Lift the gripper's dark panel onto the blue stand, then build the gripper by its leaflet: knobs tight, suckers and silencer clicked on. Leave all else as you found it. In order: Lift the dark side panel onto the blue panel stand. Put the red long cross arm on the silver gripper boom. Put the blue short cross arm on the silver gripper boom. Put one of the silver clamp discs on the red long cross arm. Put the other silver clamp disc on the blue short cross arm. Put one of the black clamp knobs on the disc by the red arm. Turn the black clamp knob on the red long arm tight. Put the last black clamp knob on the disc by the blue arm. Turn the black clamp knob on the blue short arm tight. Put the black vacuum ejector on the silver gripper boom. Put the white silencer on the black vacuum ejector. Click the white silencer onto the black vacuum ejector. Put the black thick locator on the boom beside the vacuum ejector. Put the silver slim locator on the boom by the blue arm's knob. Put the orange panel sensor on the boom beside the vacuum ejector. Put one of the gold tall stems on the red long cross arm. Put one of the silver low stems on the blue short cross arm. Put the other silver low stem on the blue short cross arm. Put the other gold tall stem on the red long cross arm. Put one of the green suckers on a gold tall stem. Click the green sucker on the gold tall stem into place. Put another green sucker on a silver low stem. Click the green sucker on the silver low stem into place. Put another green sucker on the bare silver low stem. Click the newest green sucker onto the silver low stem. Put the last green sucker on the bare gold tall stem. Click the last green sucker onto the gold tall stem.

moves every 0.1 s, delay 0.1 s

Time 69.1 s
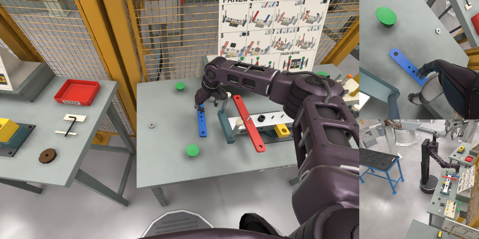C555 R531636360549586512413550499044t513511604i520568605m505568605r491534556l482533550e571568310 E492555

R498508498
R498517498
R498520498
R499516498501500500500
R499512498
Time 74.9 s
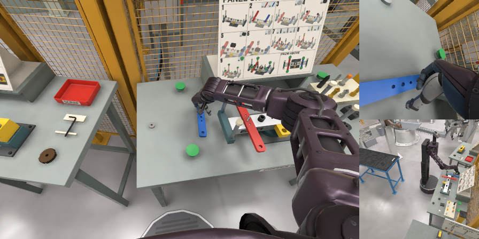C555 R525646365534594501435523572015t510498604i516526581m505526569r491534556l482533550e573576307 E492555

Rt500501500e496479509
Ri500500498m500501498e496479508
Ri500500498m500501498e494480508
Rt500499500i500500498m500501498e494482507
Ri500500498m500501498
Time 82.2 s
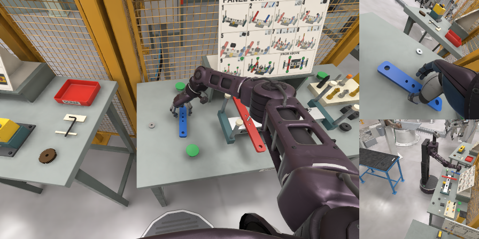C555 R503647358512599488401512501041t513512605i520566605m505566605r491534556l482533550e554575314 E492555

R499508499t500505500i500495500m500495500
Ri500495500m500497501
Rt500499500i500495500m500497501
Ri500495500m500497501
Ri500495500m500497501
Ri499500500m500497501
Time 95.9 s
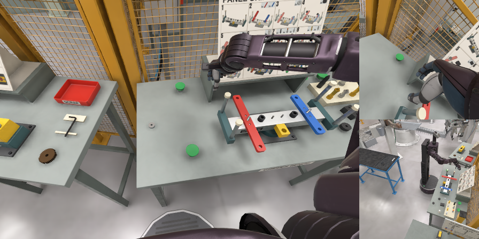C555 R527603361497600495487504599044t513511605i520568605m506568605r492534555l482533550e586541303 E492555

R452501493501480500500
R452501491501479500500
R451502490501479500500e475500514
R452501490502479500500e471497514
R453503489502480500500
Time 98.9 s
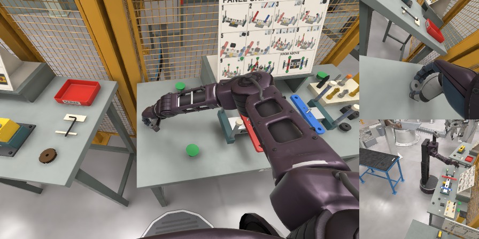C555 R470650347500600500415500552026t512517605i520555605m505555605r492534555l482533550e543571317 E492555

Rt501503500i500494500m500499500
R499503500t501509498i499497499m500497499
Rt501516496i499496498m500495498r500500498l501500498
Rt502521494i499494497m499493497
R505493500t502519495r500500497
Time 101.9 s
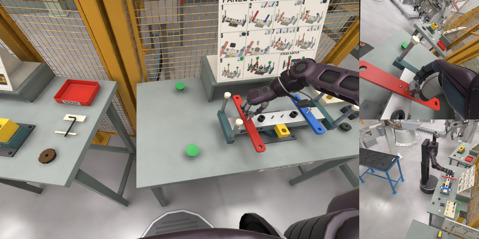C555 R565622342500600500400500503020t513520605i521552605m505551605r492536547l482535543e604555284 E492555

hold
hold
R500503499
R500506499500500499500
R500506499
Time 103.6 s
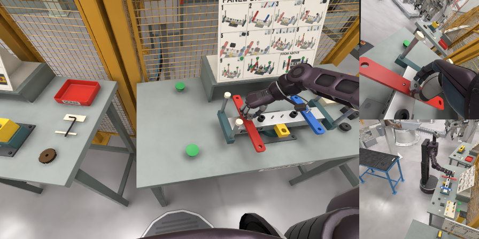C555 R565626342501600500400501503020t512519605i520552606m505552605r492536547l482535543e603556285 E492555

R499511500
R499510500
R499507499
hold
Rt500515496i499492497m500495498
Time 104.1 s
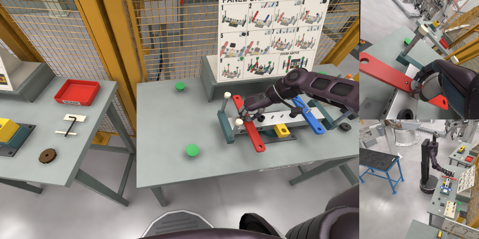C555 R565630342500600500400500503020t512519605i520552606m505551605r492536547l482535543e603558286 E492555

R500502499t501517496i498491497m500494498
Rt501519495
Ri498491497
Rt501509499i500495499m500497499
Rt501500500i501500500m500499500
R500501499t500498500i500502500m500502500
Rt500496500i500504500m500505500
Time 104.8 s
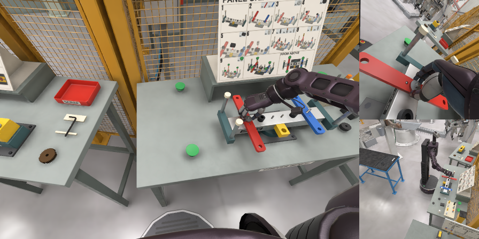C555 R565630342500600500400500503021t512518605i520552606m505551605r492536547l482535543e603558286 E492555

Rt500491499i500513499m500514500r500500501l500500501
Rt501492499i500514499m500516500r500497503l501498502
Rt501498500i500509500m500516501r500498505l500499504
Rm500507500r500499503l500499503
Rt500503500m500499500r500500502
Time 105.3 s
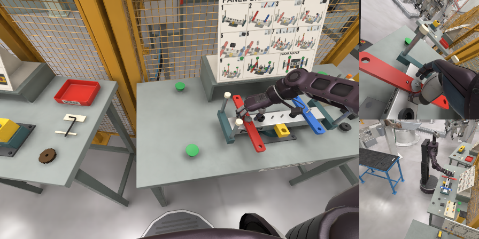C555 R566630342501600500400501503044t512511604i520566605m505569605r492534551l482533546e603558286 E492555

Ri500499500r500501503l500500501
R499487499l500500501
R499467499r500500503l500500501
R499461499l500500501e507484491
R499476499l500500501
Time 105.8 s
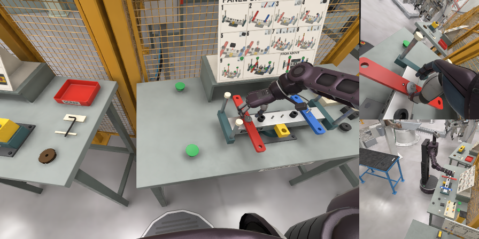C555 R565625342501600500400501503040t513513604i520566605m505566605r492535554l482533547e604556285 E492555

R499492499l501500501
Rr500500501l501500501
Rl500500501
Rl500500501
Rl500500501 B500495500
B500486500
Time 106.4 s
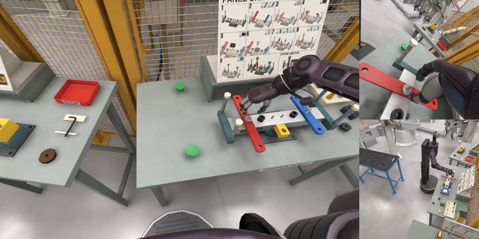C555 R566619342501600500400501503040t513513604i520566605m505566605r492534556l482533549e604554284 E492555

R500500500500500501500 B500475500
B500466500
B500457500
B500450499
B501446499
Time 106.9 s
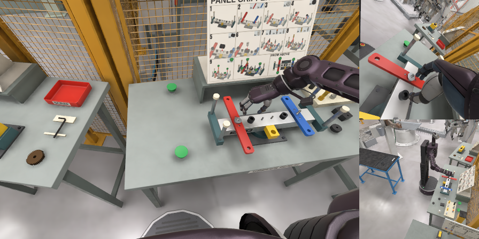C555 R566619342500600500400500503040t513513604i520566605m505566605r492534556l482533550e605554284 E492555

B501443500
B500442500
B500442500
B500445499
B500451500
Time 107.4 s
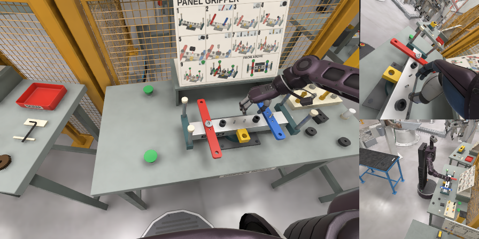C555 R566619342500600500400500503040t513513604i520566605m505566605r492534556l482533550e605554284 E492555

B500458500
B501467500
B501475499
B500485500
hold
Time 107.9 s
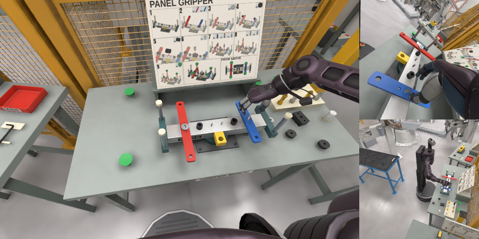C555 R565619342500600500400500503040t513513604i520566605m505566605r492534556l482533550e604554284 E492555

hold
hold
hold
hold
hold
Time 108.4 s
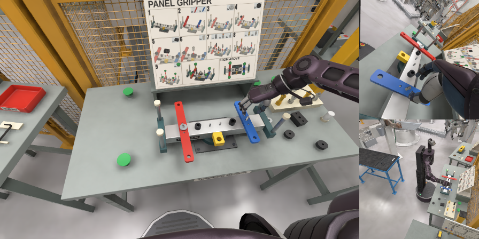C555 R566619342500600500400500503040t513513604i520566605m505566605r492534556l482533550e605554284 E492555

hold
hold
R503484512500506500500t500499500i500501500
R507469524500513500500
R511463531500518500500
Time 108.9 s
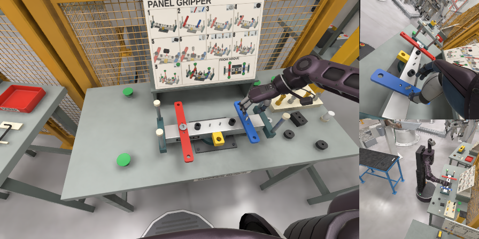C555 R566618343500600500400500505040t513513604i520566605m505566605r492534556l482533550e604553284 E492555

R513466530500519500500
R517469527500520499500
R519471522500520499500
R520472516501520500500
R522472511501521500500
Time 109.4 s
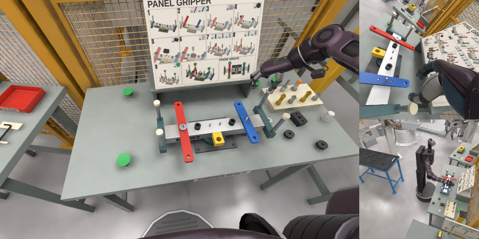C555 R573601357500600499407500537041t512512604i520566605m505566605r492534556l482533550e603549286 E492555

R524471506500521499500
R526472501500520499500e508490486
R527477496500520500500e510493482
R529487492500520500500e511496480
R527509489500518500500
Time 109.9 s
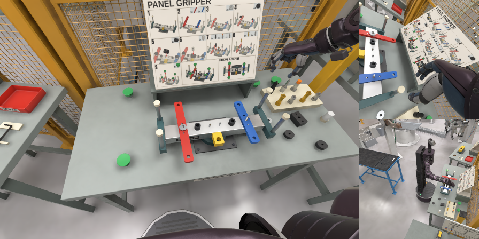C555 R586589360500600500425500566041t512512604i520567605m505566605r492534556l482533550e606545281 E492555

R523531489501514499500
R517549490500510499500
R511554493500506500500
R506556495500504500500
R504556496500503500500
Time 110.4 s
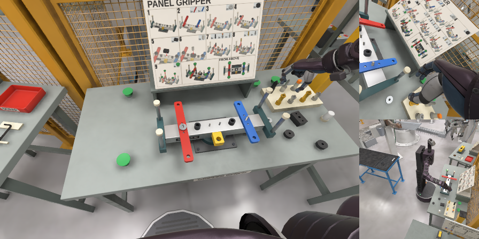C555 R596603356500600500442500581041t512512604i520567605m505566605r492534556l482533550e610549273 E492555

R502556497
R501556498
R500554499501501499500e491519515
R500548499e490518515
R500530499
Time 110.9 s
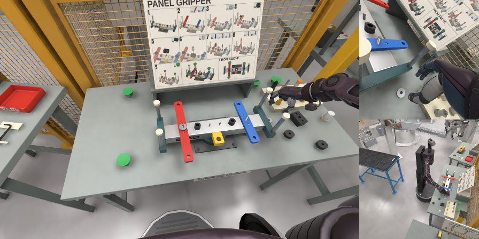C555 R598631355500600499444500583041t512512604i520567605m505566605r492534556l482533550e607557278 E492555

hold
hold
hold
hold
R498499499
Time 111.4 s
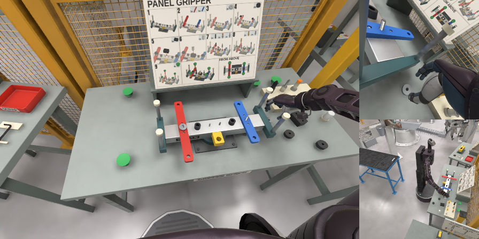C555 R598639355500600500445500583041t512512604i520567605m505566605r492534556l482533550e606560281 E492555

hold
R498498500
hold
hold
hold
R499512500
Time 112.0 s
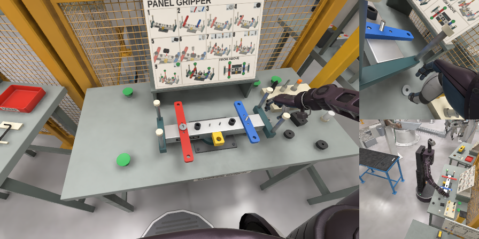C555 R598639355500600500445500583041t512512604i520567605m505566605r492534556l482533550e606560281 E492555

R500522501
R500520501
R500508500500500500500
hold
hold
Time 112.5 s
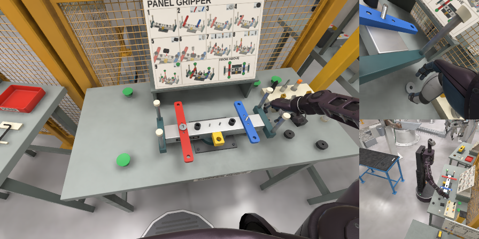C555 R598645355500600500445500583041t512512604i520567605m505566605r492534556l482533550e603565283 E492555

hold
R500509499t500505500i500495500m500496500e497512500
R500518498e495520500
R500517497t500505500i500495500m500496500e495516500
R500507498t500504500i500494500m500496500
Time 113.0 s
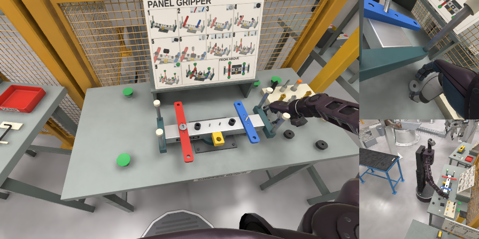C555 R599650355500600500445500583034t513516604i520562605m505563605r492534556l482533550e602568283 E492555

Rt500504500i500495500m500496500
Rt500504500i499494500m500496501
Rt500504500i499494499m500496500
Rt500504500i500493500m500495500
Rt500504500m500495500
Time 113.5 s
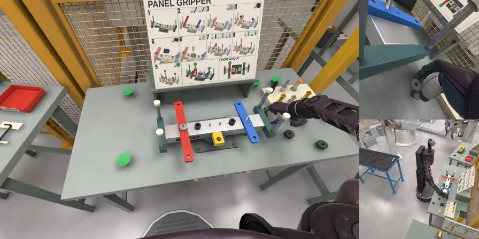C555 R599650355500600500445500583024t513520604i520557605m505557605r492534556l482533550e602570283 E492555

Rt500499500i500500499m500495500
R499502499500500500500t500505499i499497499m500499499r500500499
Rt501511497i499495498m500498498r500500498l500500499
Rt502517495i499492498m500495497r500500497l501500498
Rt502516496i499492498
Ri499491498m500494498r500500498l501500498
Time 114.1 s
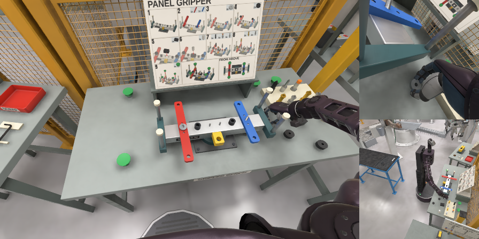C555 R599650355500600500445500583021t513522604i520555605m505555605r492534554l482533549e602570283 E492555

R498490500r500500498l500500498
R498469500r500500498
R499449500t501512497i498492498m500496499r500500498l500500498
R498441499t501510498i498493498r500500498
R497441498500499500500t501512497r500500498l500501498
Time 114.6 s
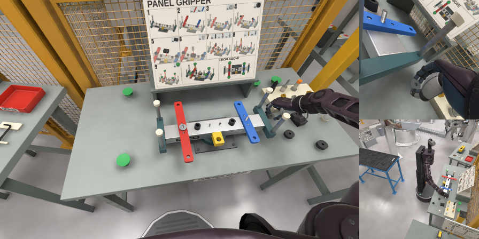C555 R599640355500600500445500583020t513522604i520555606m505555605r492534551l482533546e605563280 E492555

R497442499500498500500t501514496i499491497m500495498r500500498
R496442499500497500500t501515496m500494498r500501498l500501498
R494444498499496500500
R491443497499494501500t502515496l500501499
R489444496500492500500r499501499
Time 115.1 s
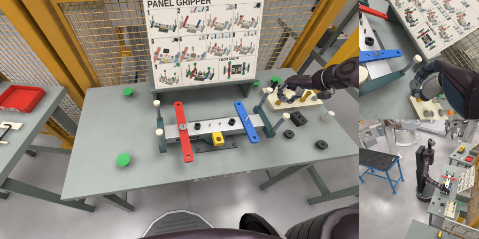C555 R597612355500600500442500581020t512522604i520555605m506554605r492535548l482534543e610554273 E492555

R484453494500488500500
R479471492500484500500
R475488492499481501500
R474501492500480500500
R473507491500480500500t502510498i499494499m499497499r500501499
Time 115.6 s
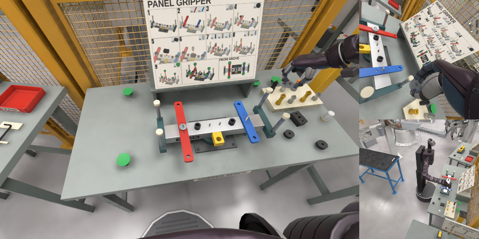C555 R590594352500600500426500567020t513522604i520555605m506554605r491535547l482535543e611550272 E492555

R474510490500480500500
R474510490499480500500
R474511491499480501500t501510498i499493498
R474514491500480501500
R474517491500480500500
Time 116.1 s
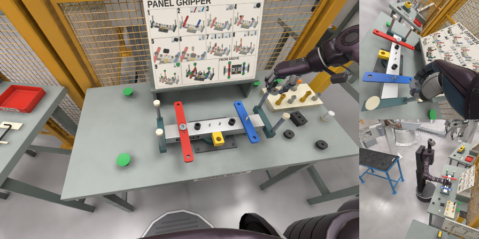C555 R577598347500600500407500538021t514522604i521555606m505554605r491536547l482535543e609552276 E492555

R474524491500480500500e493503514
R475532491500481500500
R480539493500485500500
R487544495500491500500
R494536497500496500500
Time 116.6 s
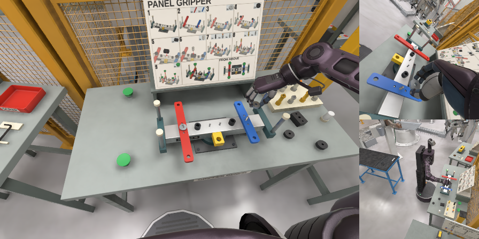C555 R566612343500600500400500507021t514521605i521555606m505554605r491536547l482535543e605555282 E492555

R498519498t500512497
Rt500514496i498492497m500496498
R499499499t500511497i498494498m500497499
hold
R499500499t501510498
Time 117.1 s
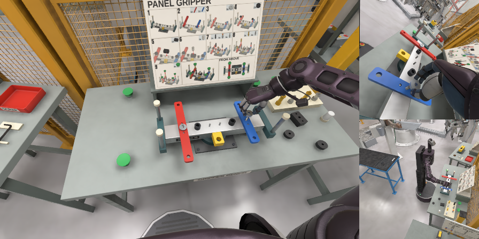C555 R564622343500600500400500503020t512522604i520555605m505554605r491536547l482535543e604558284 E492555

R500504498
R501507497
R501506497
hold
hold
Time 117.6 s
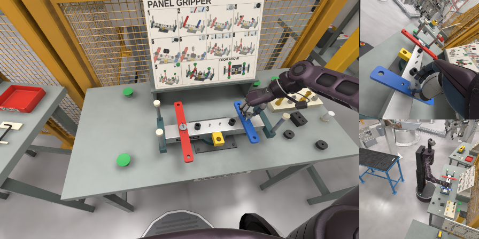C555 R565624342500600500400500503021t512522605i519555605m505555605r491536547l482535543e604559284 E492555

hold
R499500499
R500501498
hold
R500502498
R499503499
R499505499
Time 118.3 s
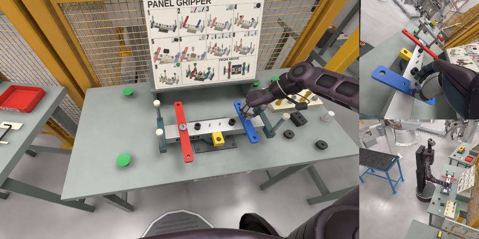C555 R565624342500600500400500503021t512522605i519555605m505555605r491536547l482535543e604559284 E492555

hold
R499502499
hold
hold
hold
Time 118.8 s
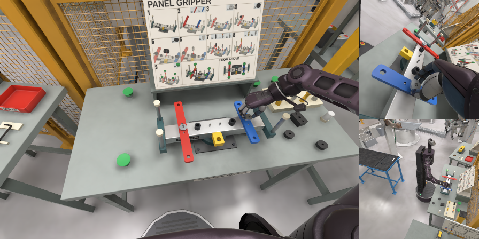C555 R565626342500600500400500503021t512522605i519555605m505555605r491536547l482535543e604560284 E492555

R500504499
R500508499
R499511499
R499511499
R499507499
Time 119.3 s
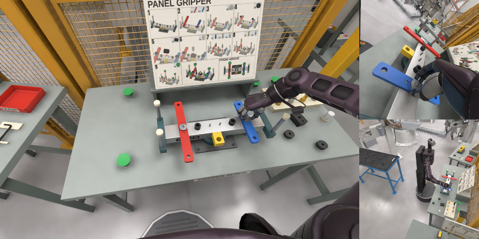C555 R565629342500600500400500503021t512522605i519555605m505555605r491536547l482535543e603561284 E492555

hold
Rt501512497i500493498m500496499
Rt501513496i500492498m500495498
Rt501515496i499491498
Rt501507498i499496499m500497499
Rt500499500i499500500m500500501
Rt500497500i500502500m500502500
Rt500496500i500505500m500505500
Rt501490500i500511500m500512501r500500501l500500501
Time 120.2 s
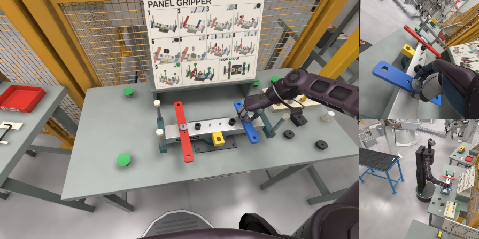C555 R565630342499600500400499503023t512520604i520556605m505555604r491536547l482535543e603562285 E492555

Rt501487500i500518499m500520501r500498505l500500503
Rt500490500i500513500m501521501r500499504l500499503
Rt500495500i500505500m501519501r500499506l501498505
Rm501502500r500499504l501498503
Rm500495500r500499504l500500502
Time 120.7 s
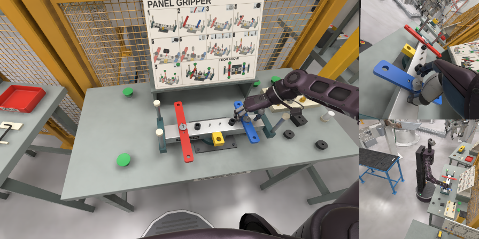C555 R565631342500600500400500503055t512507604i520573605m505577605r491535551l482534546e603562285 E492555

Ri500499500l500500501
R499498499l500500501
R500486499
R503465499
R510449498501503500500l501500501
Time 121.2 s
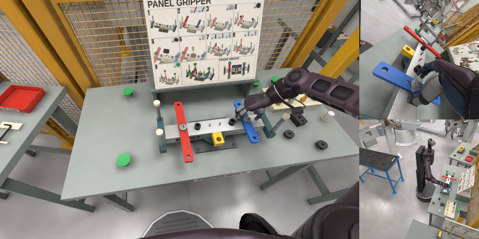C555 R565628341500600500400500503052t512507604i520571605m505572605r491534555l482533549e603561284 E492555

R521447496501506499500
R534455494500509500500
R545467493499511500500
R552480492499514500500
R556490492500515500500
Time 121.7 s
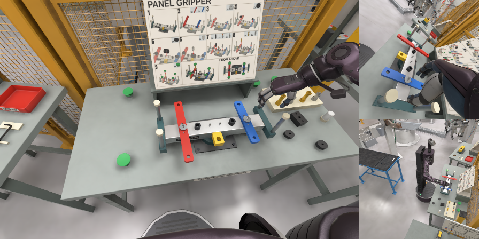C555 R580606340500600500401500516052t512507604i520571605m505572605r491534556l482533550e609554275 E492555

R556502491500515499500
R553515492500514499500
R545530493500512499500
R537543495500510500500
R526552496500507499500e495511513
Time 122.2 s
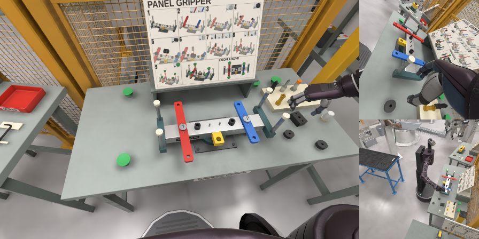C555 R606612336500600500408500539052t512507604i520571605m505572605r491534556l482533550e612554267 E492555

R517557497500504499500
R509555499500502499500
R503555499500501499500
R501543499
R499522499
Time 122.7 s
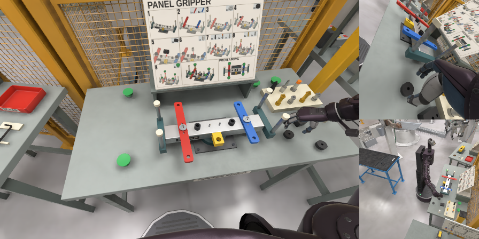C555 R613640335500600500410500544052t512507604i520571605m505572605r491534556l482533550e608564276 E492555

hold
hold
hold
R499511501500501500500t500505500i500495500m500495500
R499520502
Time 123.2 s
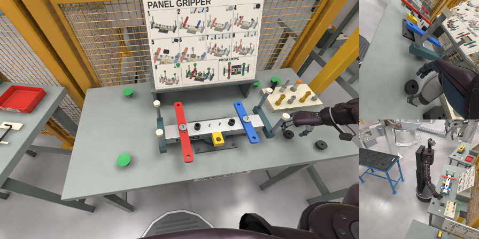C555 R613643335501600500410501544052t512507604i520571605m505572605r491534556l482533550e606567278 E492555

R498519501t500505500i500495500m500495500
Rt500504500i500495500m500495500
Rt500504500i500495500m500495500
Rt500504500i500495500m500495500
Rt500504500i500495500m500496500
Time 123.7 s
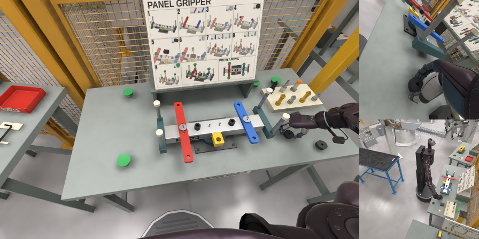C555 R613649336500600500411500545036t513514604i520563605m505563605r491534556l482533550e603572281 E492555

R499499500t500504500i500495500m500496500
Rt500499500i500499500m500496500
Rt500502500i500498500m501500500
Rt501509498i499495499m500498499r500500499l500500499
Rt501517497i499492498m500495498r500500497l500500498
